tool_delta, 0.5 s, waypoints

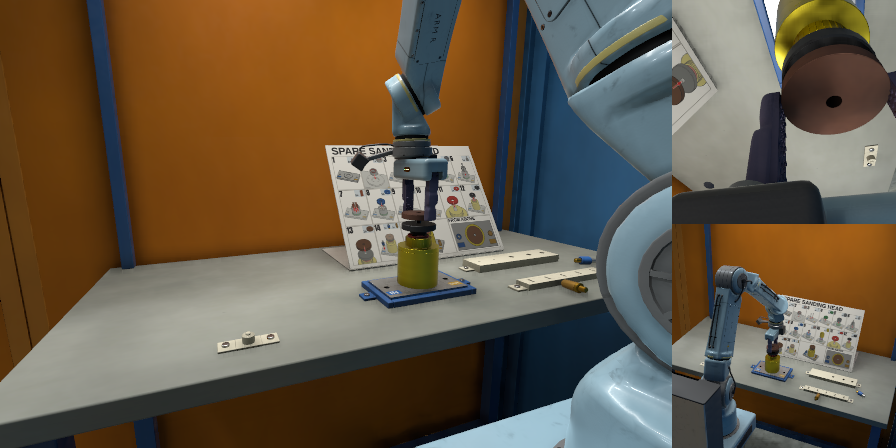R 131 85 602, 0 100 0, 32 0 -95, 56. Camera 229, 0 18 98, 100 1 0

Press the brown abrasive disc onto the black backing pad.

R500500506501500501491
